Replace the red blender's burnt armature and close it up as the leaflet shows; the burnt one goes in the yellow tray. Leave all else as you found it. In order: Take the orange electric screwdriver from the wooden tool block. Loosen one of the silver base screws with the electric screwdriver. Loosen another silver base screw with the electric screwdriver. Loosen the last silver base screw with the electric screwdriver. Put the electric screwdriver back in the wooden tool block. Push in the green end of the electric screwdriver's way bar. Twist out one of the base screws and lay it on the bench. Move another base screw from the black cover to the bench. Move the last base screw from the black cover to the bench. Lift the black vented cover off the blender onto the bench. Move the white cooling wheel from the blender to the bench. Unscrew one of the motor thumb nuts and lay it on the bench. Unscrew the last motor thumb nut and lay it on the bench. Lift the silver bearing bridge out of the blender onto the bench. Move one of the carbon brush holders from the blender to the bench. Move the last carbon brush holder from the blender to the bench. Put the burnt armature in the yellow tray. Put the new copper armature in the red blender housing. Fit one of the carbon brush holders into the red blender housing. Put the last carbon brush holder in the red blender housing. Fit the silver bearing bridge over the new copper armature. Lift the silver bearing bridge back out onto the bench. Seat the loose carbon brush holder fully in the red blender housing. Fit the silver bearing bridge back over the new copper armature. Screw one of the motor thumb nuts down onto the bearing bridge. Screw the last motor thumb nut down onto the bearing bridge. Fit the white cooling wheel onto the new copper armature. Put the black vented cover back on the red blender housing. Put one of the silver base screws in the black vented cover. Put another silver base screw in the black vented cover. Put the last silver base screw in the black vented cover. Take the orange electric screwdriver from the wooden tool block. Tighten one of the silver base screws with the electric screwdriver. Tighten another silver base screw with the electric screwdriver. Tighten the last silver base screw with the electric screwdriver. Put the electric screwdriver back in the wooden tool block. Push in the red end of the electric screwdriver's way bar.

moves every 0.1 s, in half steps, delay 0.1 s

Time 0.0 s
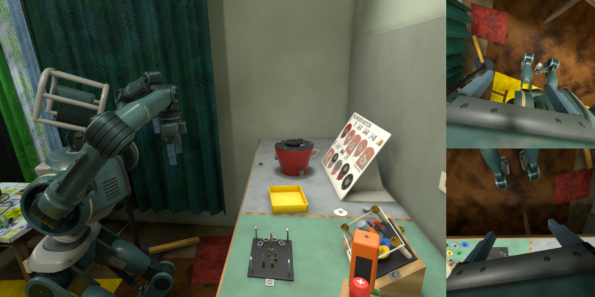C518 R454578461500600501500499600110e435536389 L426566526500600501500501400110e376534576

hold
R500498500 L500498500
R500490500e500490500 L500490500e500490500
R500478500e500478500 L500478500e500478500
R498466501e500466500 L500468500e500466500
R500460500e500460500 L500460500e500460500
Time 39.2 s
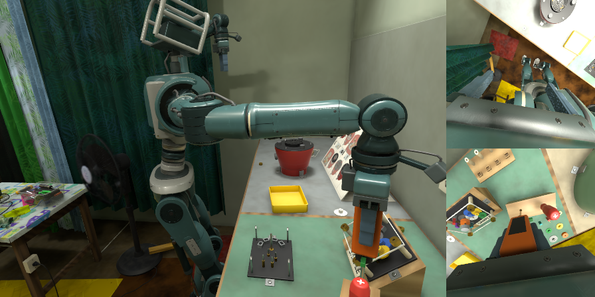C518 R559583347500600500449500414042e489530375 L500512575500600501513501401110e444479618

hold
hold
hold
R499506498
R499516498
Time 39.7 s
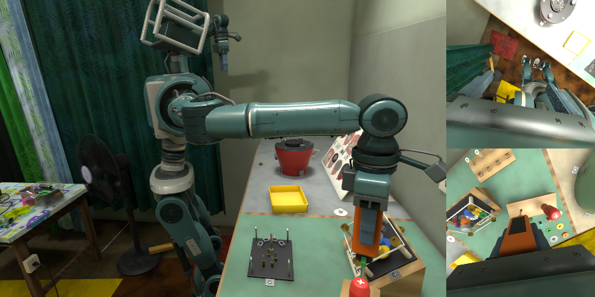C518 R559583348500600500449500414042e490530375 L500512575500600501513501401110e444479618

R497522499
R498524501
R500534500
R500546500
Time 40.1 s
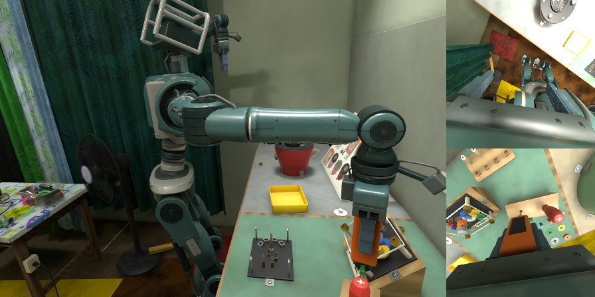C518 R559588347500600500449500414042e489531375 L500512575500600501513501401110e444479618

R500554500
R500554500
R499542503
R499528503
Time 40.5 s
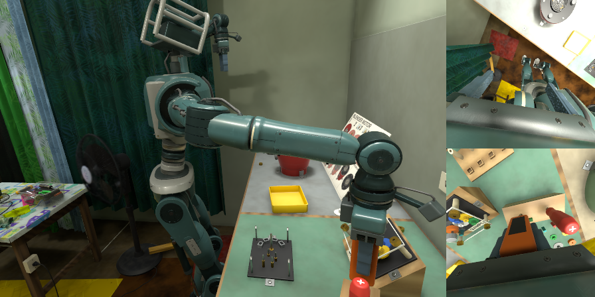C518 R559600347500600500449500414042e491532375 L500512575500600501513501401110e444479618

R501512502
hold
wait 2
R500498500500500500500
hold
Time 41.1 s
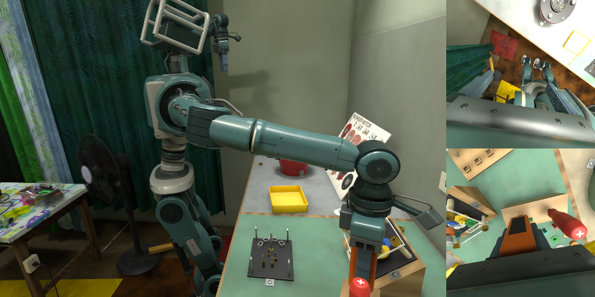C518 R559602347499600499449499414042e491532376 L500512575500600501513501401110e444479618

hold
hold
R500500500500500500520
hold
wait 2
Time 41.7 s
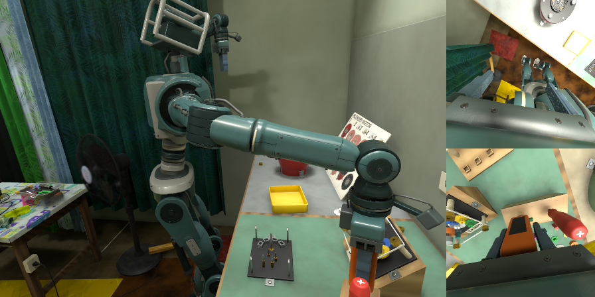C518 R559602347499600499449499414056e491532376 L500512575500600501513501401110e444479618

hold
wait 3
R499500498502500499500
hold
hold
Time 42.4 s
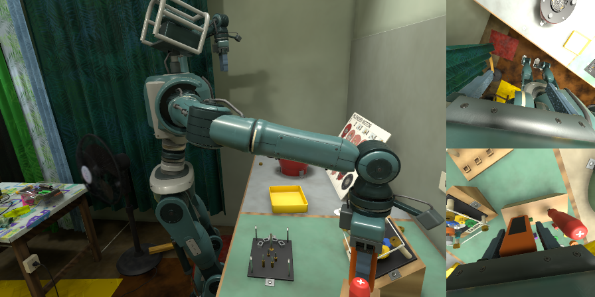C518 R559602347499600500449499414062e491532376 L500512575500600501513501401110e444479618

hold
R500472500
R501442502
R498426504496500493500
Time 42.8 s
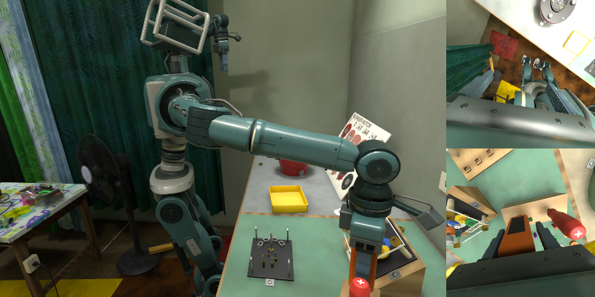C518 R559600347500600500449500414062e491532375 L500512575500600501513501401110e444479618

R492434506490500485500
R484476508482500469500
R480518513473500456514
R478544517469500446500e365556498
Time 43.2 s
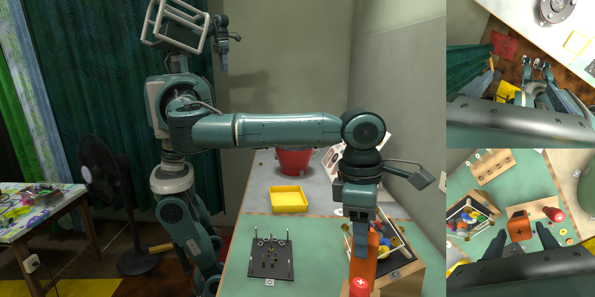C518 R557589348511599493449500414062e479535373 L500512575500600501513501401110e444479618

R481548518467500443528e369554512
R484550515468500440500e381552523
R489550512468498440500e401556532
R497550507469498446500e426570537
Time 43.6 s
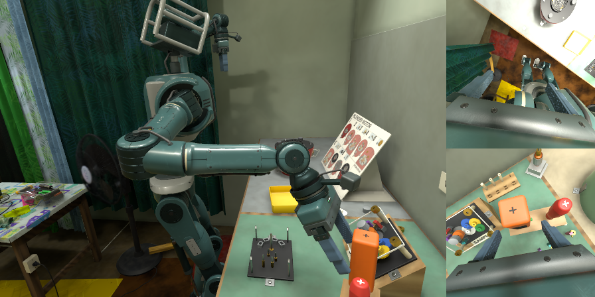C518 R553598351548582470448499415088e452546375 L500512575500600501513501401110e444479618

R507546500472498451500e450592545
R519540492480498466500
R527532487
R534524480e532534505
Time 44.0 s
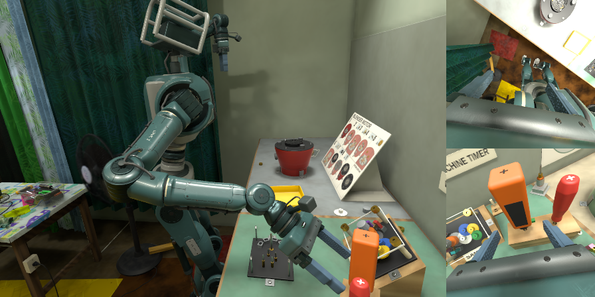C518 R554609352572555457449500414090e441563383 L500512575500600501513501401110e444479619

R535522477e537534505
R527518487500500500500
R517510503
R510502512
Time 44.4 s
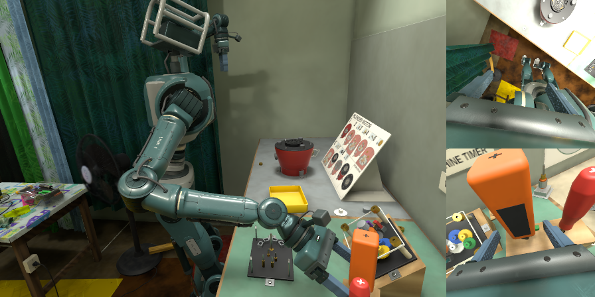C518 R561614348573553457449500414090e448569384 L500512575500600501513501401110e444480619

R507498514
R506498513e502522513
R506500513e502534521
R506500508e502528518
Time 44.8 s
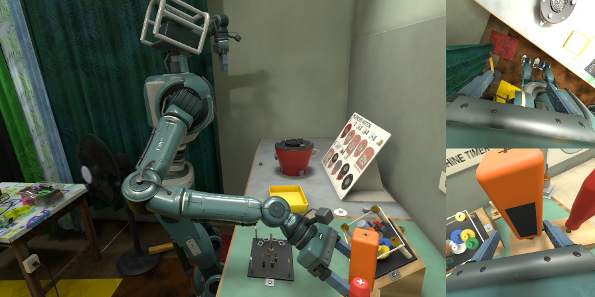C518 R563614350573553457449500414090e449572385 L500512575500600501513501401110e444479618

Re500512507
hold
hold
R497498502
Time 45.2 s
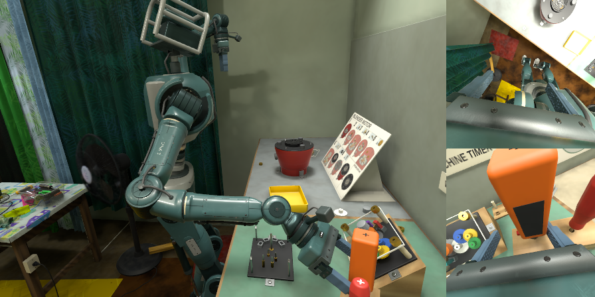C518 R563614352573553457449500414090e450576387 L500512575500600501513501401110e444480619

R482488505
R465478509
R453470512
R452464518499498503500
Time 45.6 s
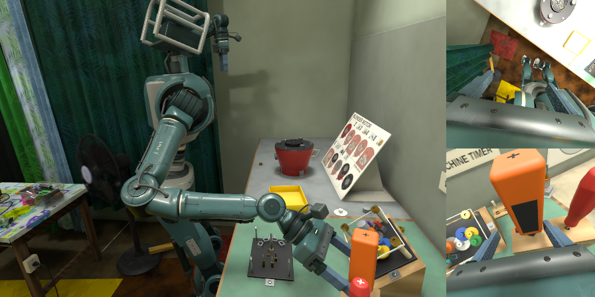C518 R558611353573553457449500414090e443574388 L500512575500600501513501401110e444479618

R468454538498484516500
R488444565497468528500
R500450591495458537500
R501466607495458539486
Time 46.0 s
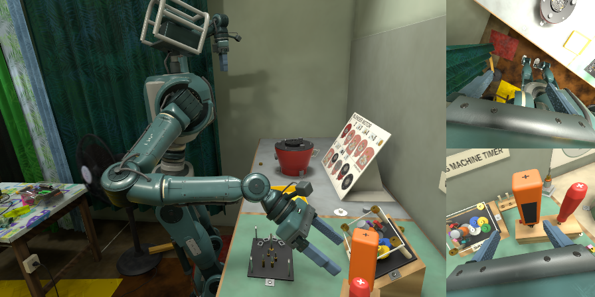C518 R553602360571560464459494409090e439562384 L500512575500600501513501401110e444479618

R498476614496458541500e540438466
R495482616496456541472e553452472
R495486616498456540500e564460474
R495488616497458538476e581464478
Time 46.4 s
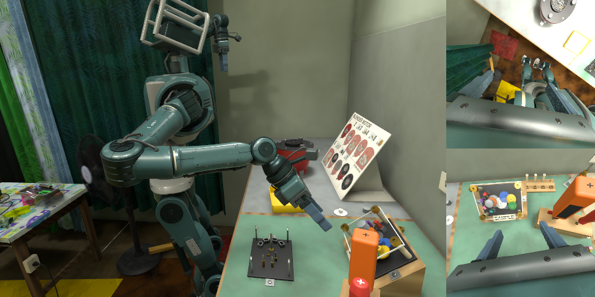C518 R552596383560578482492484402072e446548377 L500512575500600501513501401110e444480618

R494488614495458539500e592466480
R493490613495458539480
R492490611496458541500
R492492611498458540480
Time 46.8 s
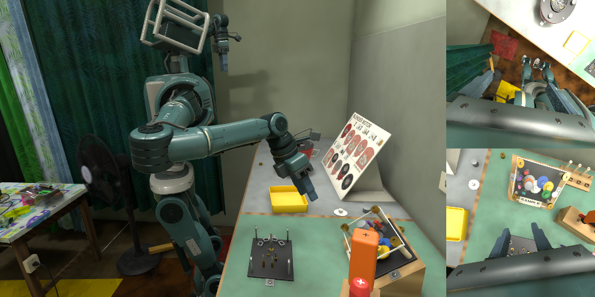C518 R551593407539592495527484405040e465540372 L500512575500600501513501401110e444480618

R492494611497458538500
R492498604495460537500
R492508587498466533500e609458538
R494516564498474526500
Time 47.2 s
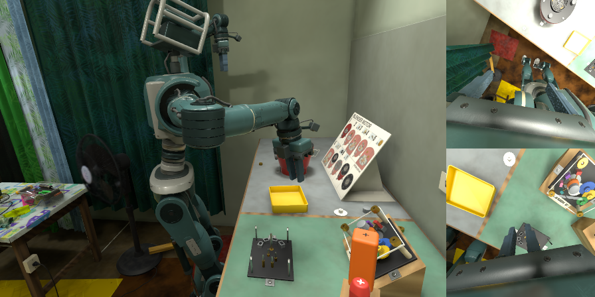C518 R550592430512599500557493418020e492531376 L500512575500600501513501401110e444480618

R496512534499486513500
R498506511501494504500
hold
hold
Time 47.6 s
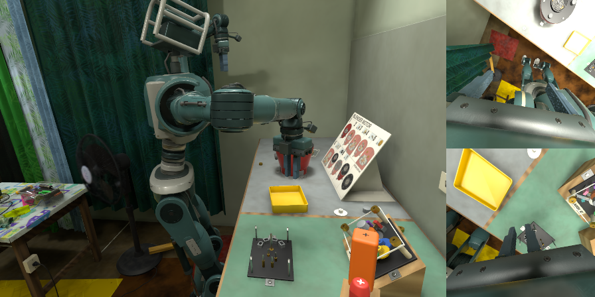C518 R549594439500600500567500426020e504527381 L500512575500600501513501401110e444480618

hold
hold
B500501503
B501504512
